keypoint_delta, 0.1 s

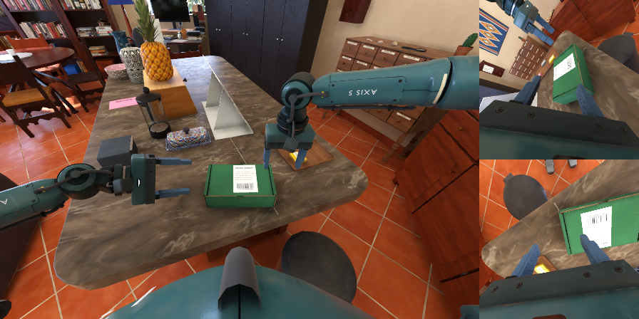R 120 356 362, 0 100 0, -100 0 -1, 80. L -142 352 310, 87 34 37, -13 86 -50, 70. Base. Head 0 43. Camera 509, 0 68 73, 100 0 0

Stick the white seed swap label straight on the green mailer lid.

R537488505501499499501499499 L500500500 B500500500 E501500
